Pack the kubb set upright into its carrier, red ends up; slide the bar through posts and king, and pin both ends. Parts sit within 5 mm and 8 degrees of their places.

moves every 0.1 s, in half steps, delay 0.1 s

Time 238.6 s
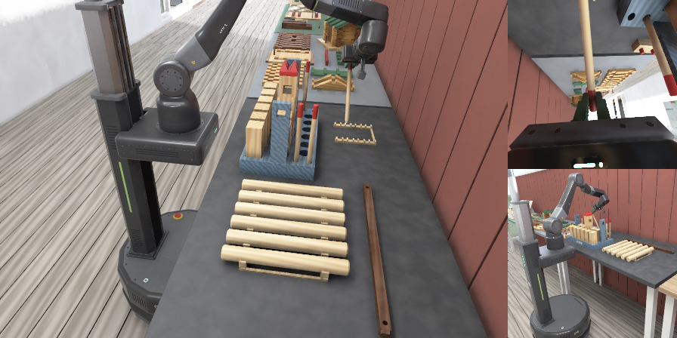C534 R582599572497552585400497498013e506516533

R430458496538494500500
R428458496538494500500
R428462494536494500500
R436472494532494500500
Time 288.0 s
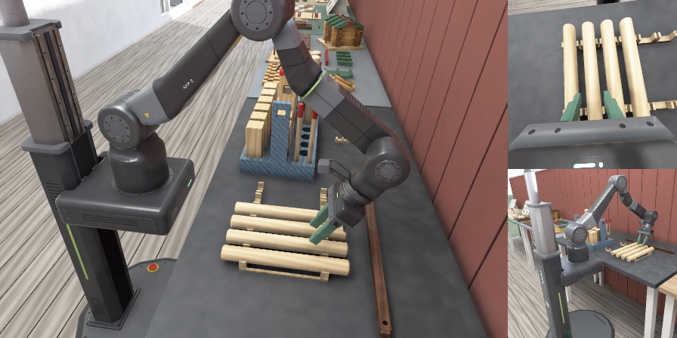C534 R534642397451587508516500599042e503530428

R498508502
R498522502
R498538502500498500500
R498548500
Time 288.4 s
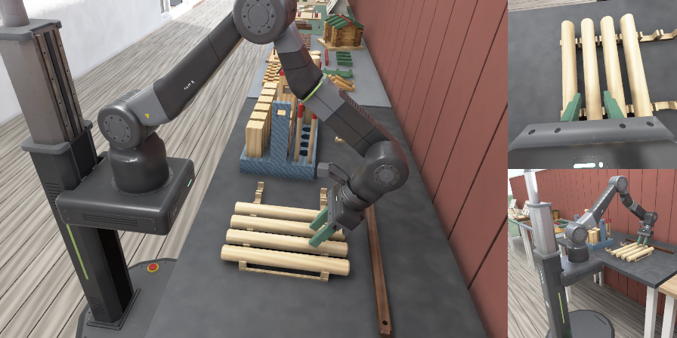C534 R534646397450586508515500599042e505532427

R498542500
R498530500
R498514502
hold
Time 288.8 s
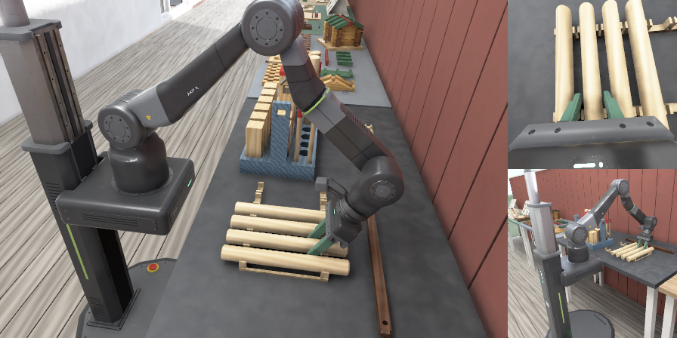C534 R534653397450586508515500599042e508536426

hold
R498498500500500498460
R498498500500500498460
R498498500500500500460
hold
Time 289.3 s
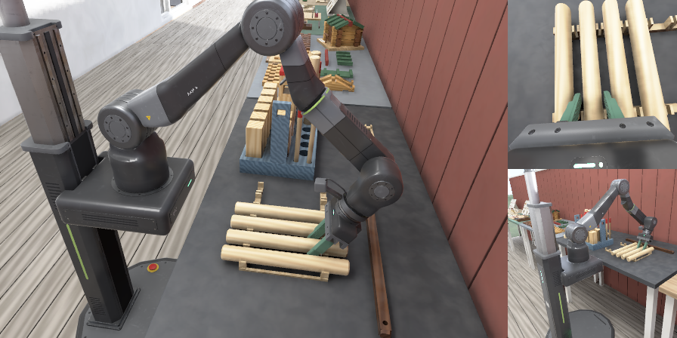C534 R534653397451587508515500599033e508536426

R500500502500500500490
R500500502500500500490
R498500502500500500490
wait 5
R498490500
R498478500
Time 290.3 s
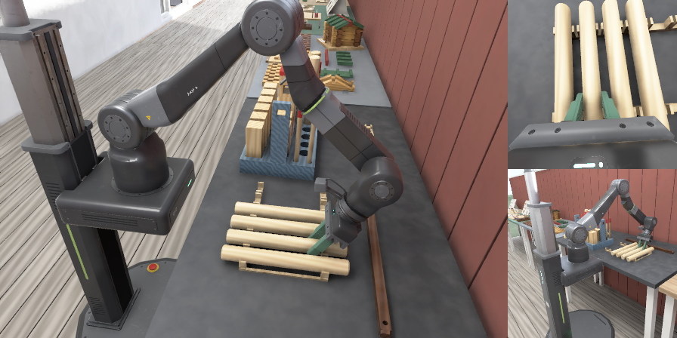C534 R534653397451587508515500599033e508535426

R500458502502498498500
R502440504506496496500
R507422510510490491500
R515412517513484485500
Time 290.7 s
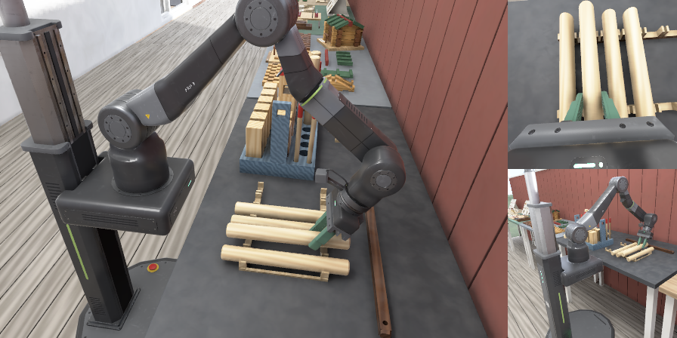C534 R534643397453588509513497599033e502528428

R528410533517480483500
R540416546519478481500
R551426557521476479500
R559436565521476479500
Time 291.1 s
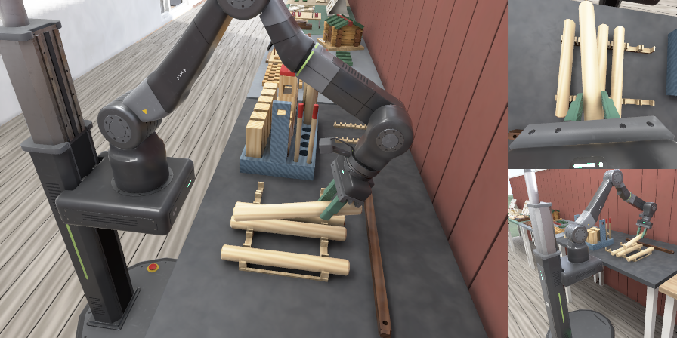C534 R542625405464592514496484599033e494518433

R562448569521478479500
R564456573521478479500
R564464573521478479500
R564470575521476477500
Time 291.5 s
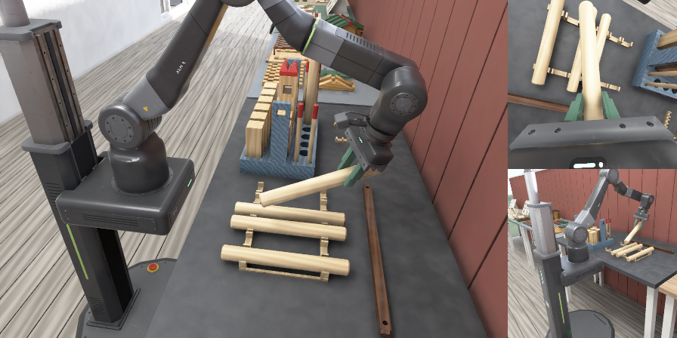C534 R555615420476594523475471592033e493517439

R564476575521476477500
R564478575521478477500
R560480577521478479500
R554478579521476479500
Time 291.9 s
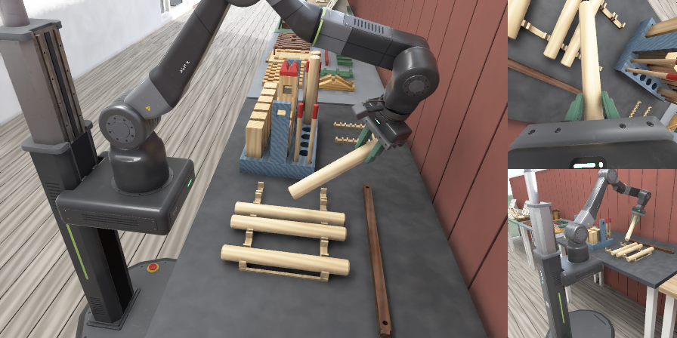C534 R569610436487593534454464581033e496519443

R544478584521476477500
R537478588521478477500
R525476591521478479500
R517474591521478479500
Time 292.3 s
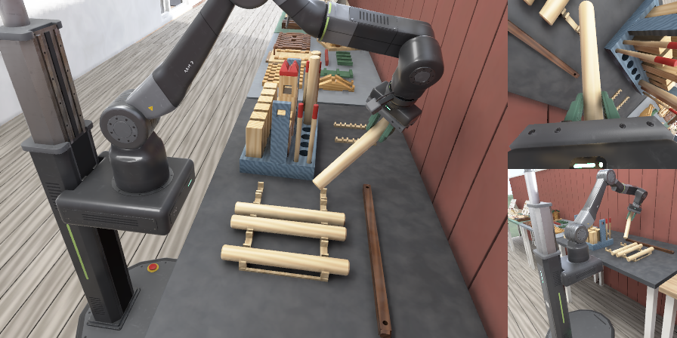C534 R579605455495588546435462566033e497519448

R505474594521478477500
R493472594521476477500
R479472595521476479500
R471474592521476479500
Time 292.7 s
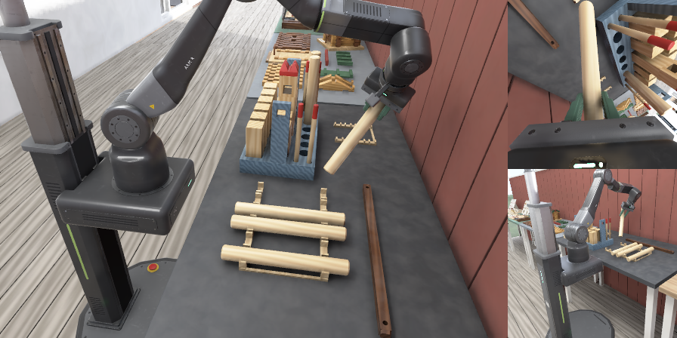C534 R580600475500581559419466547033e493515453

R460474588521478479500
R454474588521478479500
R448474587521476479500
R444476587521476479500
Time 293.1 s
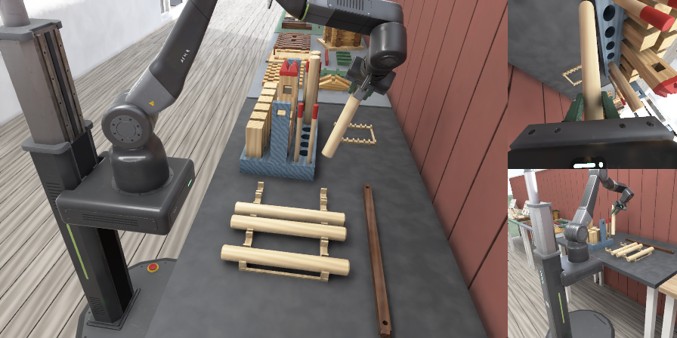C534 R570594497501569572406476524033e486510458

R442476589521476479500
R441478591521476479500
R441480593519476479500
R442486589519478481500
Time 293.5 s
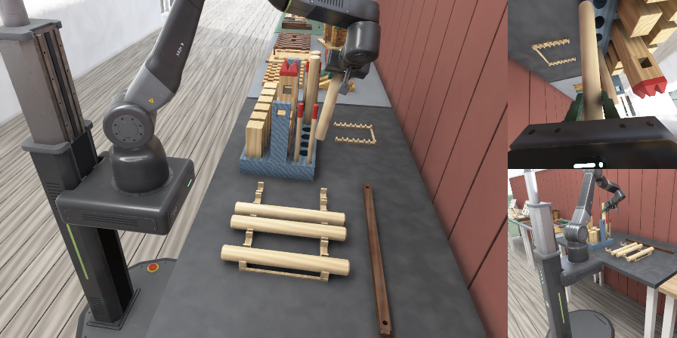C534 R558590517497558582401489504033e479506463

R448494577515482483500
R459502560513486487500
R474510537508492492500
R485514517504496496500
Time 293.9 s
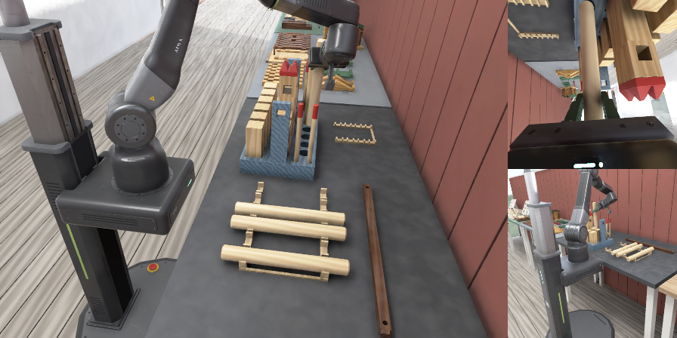C534 R550590530494550586400499494033e477506467

R492508504
hold
hold
hold
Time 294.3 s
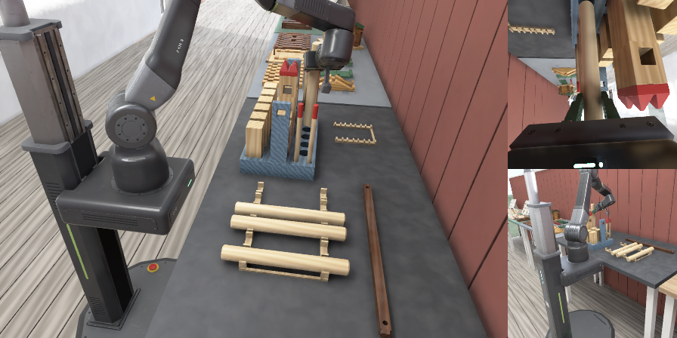C534 R549592532494550586400500493033e478506467

hold
hold
R498496496
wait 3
R496504498
R494512498
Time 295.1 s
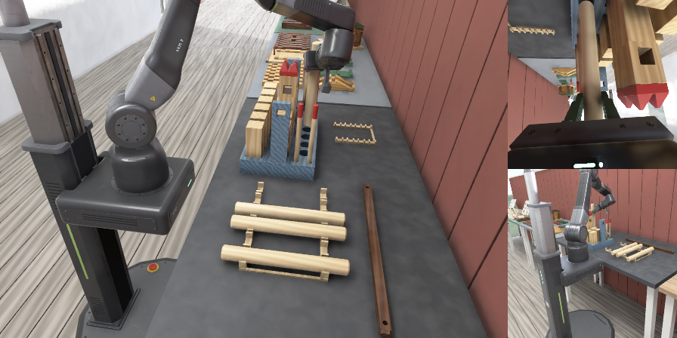C534 R549591531494550586400500493033e478506467

R494516498
R494514498
R496514498
R498514498
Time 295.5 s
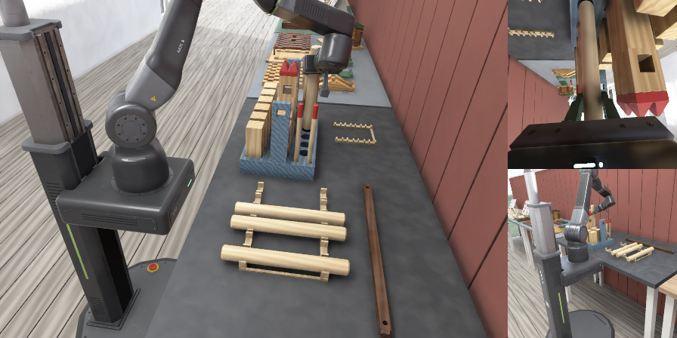C534 R548595531494550586400500493033e479507468

R498518498
R498522498
R498528498
R498534498
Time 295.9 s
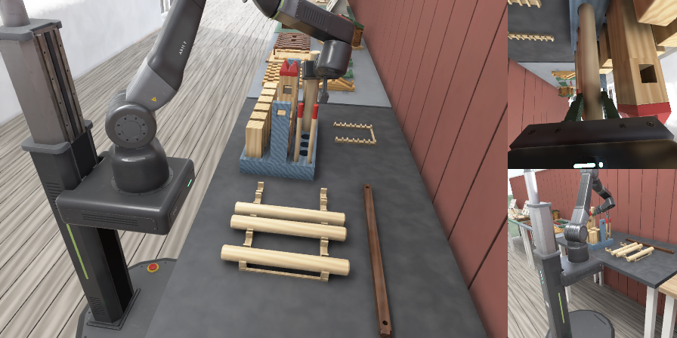C534 R548601531494550586400500493033e482509468

R496530498
R496520498
R498508498
hold
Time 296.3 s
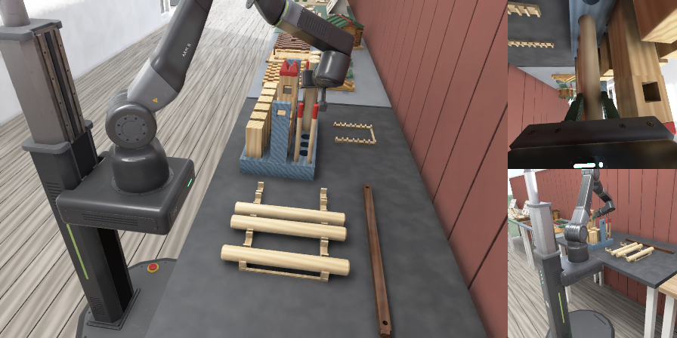C534 R548606531494550586400500493033e485511469

hold
hold
R498500498500500498510
R498500498500500498509
R498500500
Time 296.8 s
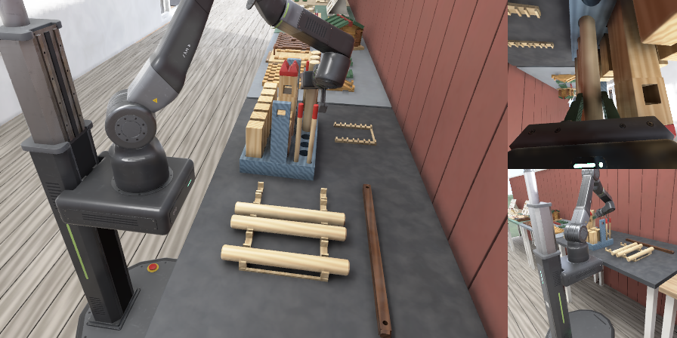C534 R548606531494550587400500493033e485511469

hold
hold
hold
R498492498
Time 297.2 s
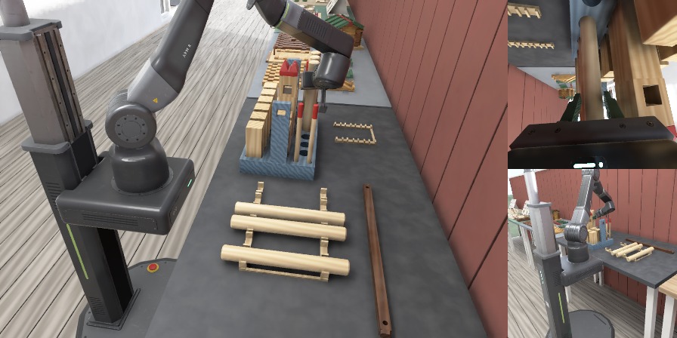C534 R548606532494550586400501493042e485511469

R498482498
R498466498
R496446498
R496424498
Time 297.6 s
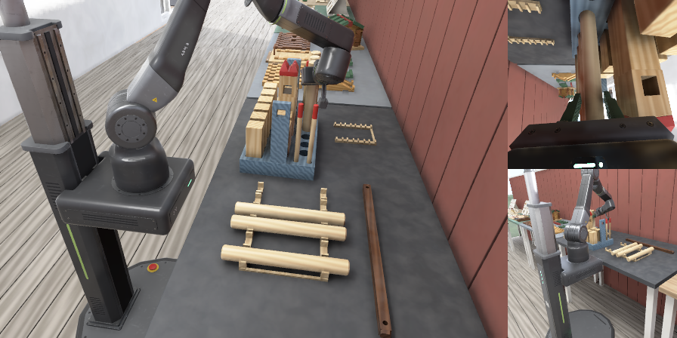C534 R548599531494550587400501493042e481508468

R498406498
R498404496498502504500
R500412492494506508500
R501428482491512510500
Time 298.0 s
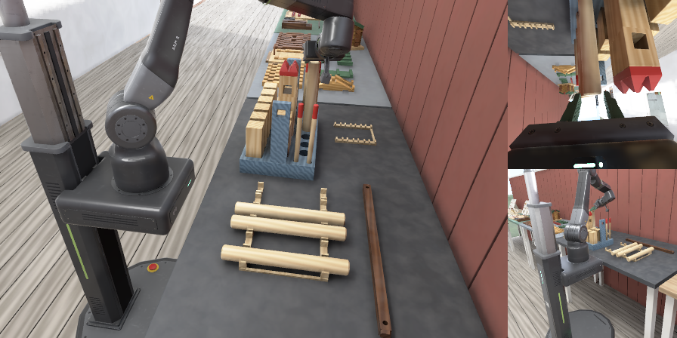C534 R548578530495552585400497496042e471502466

R504446464487514515500
R507470444485516517500
R512494427483518519500
R514512421481522521500
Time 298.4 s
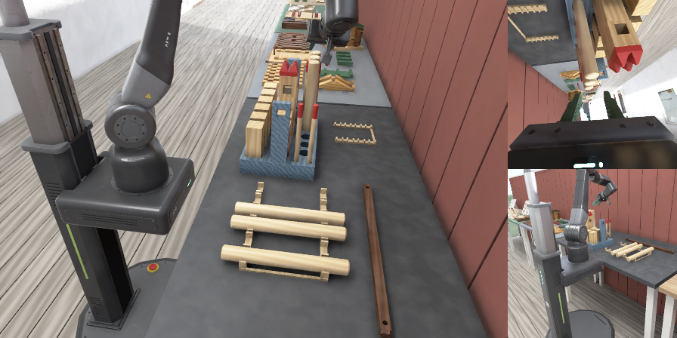C534 R550573520498560580401486508042e466500462

R512526419479522521500
R510534421479522521500
R510538423479522523500
R510540427479522523500
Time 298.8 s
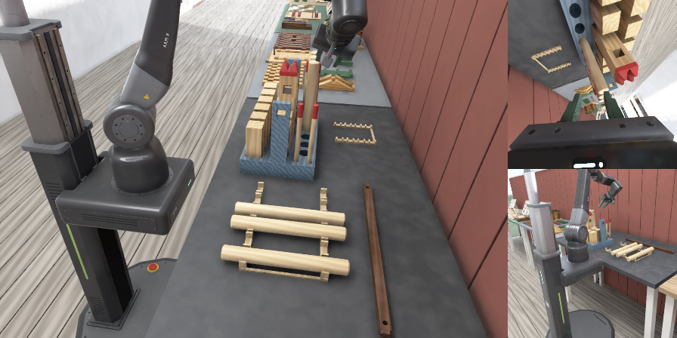C534 R553580503499572570408472527042e468500459

R510542429479522523500
R509542431479522523500
R507542432479522521500
R505538432477522521500
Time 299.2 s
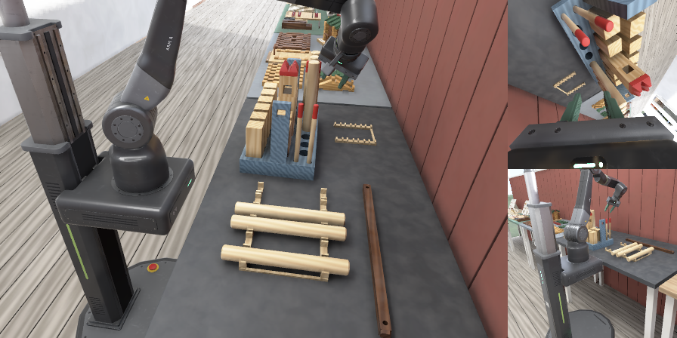C534 R556590488497581559420463547042e472502457

R502536430477522523500
R502534430479522523500
R500532428479522521500
R496528426479522521500
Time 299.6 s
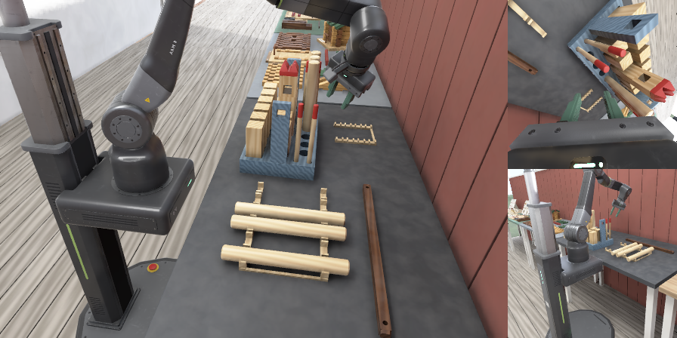C534 R557598470490589544438460567042e478505455

R494524426479522523500
R494524424479522523500
R494522424477522523500
R492522424477522523500
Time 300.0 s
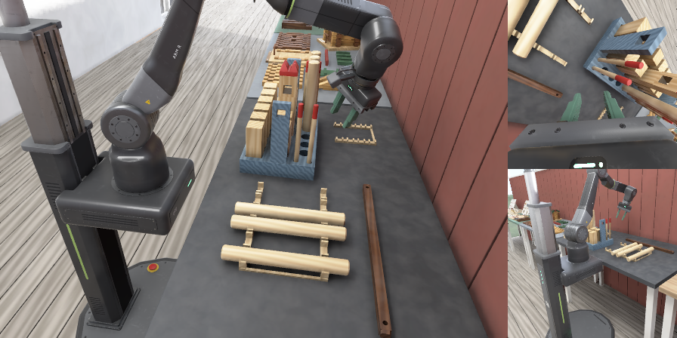C534 R556603456482592534455461581042e483508452

R492524426479522521500
R490530426479522521500
R490534428479522523500
R490540430479522523500
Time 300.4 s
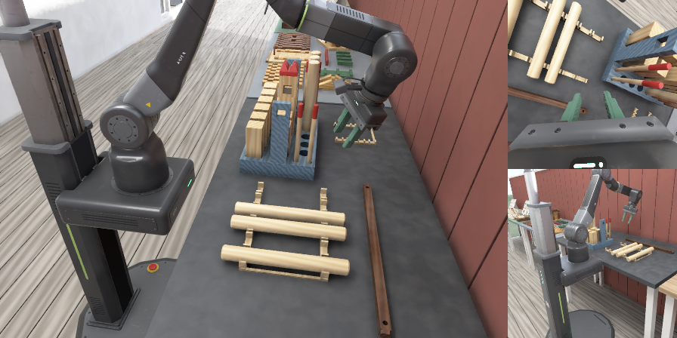C534 R554609440471593524476469592042e490513448

R491546432477522523500
R491552438477522523500
R491560444479522521500
R492568452479522521500
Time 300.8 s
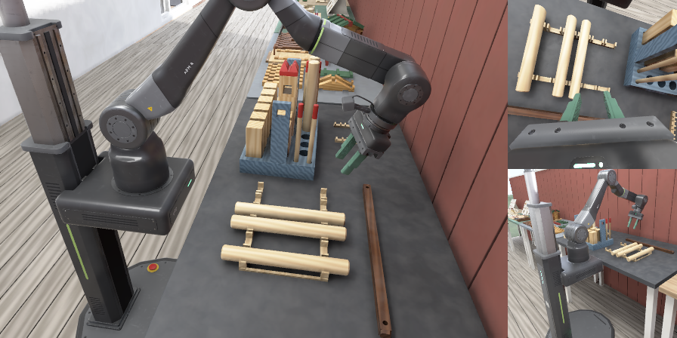C534 R553622425457589514499484599042e500522443

R492574462479522521500
R495574474481520521500
R495566484485516517500
R496550492489512511500
